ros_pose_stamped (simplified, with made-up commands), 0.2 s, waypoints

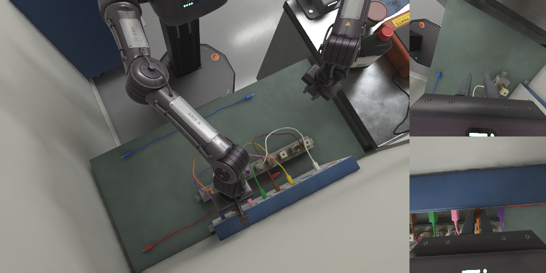R 740 -174 185, 35 1 -94, 1 -100 0, 12. L 518 236 180, 0 0 -100, 94 35 0, 26. Base. Camera 686 -251 1143, -19 9 -98, 44 90 0
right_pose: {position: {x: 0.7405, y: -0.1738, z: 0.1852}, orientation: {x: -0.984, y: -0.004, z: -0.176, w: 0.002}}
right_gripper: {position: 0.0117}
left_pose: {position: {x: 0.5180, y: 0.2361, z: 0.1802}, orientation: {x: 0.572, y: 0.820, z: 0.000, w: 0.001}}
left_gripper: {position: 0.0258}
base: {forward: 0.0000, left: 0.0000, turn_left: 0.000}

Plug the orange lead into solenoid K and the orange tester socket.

right_pose: {position: {x: 0.7466, y: -0.1753, z: 0.1838}, orientation: {x: -0.982, y: 0.004, z: -0.189, w: 0.000}}
right_gripper: {position: 0.0001}
left_pose: {position: {x: 0.5218, y: 0.2366, z: 0.1784}, orientation: {x: 0.572, y: 0.820, z: -0.001, w: -0.001}}
base: {forward: 0.0004, left: -0.0001, turn_left: 0.001}
